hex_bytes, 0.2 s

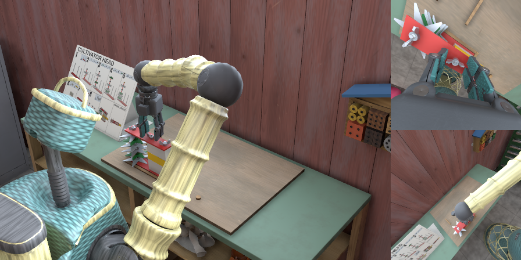R -185 1011 1573, 0 100 0, 91 0 -41, 45. Camera 1194, -2 54 84, 100 3 0

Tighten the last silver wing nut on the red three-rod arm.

8087F87F97F28082EEA16
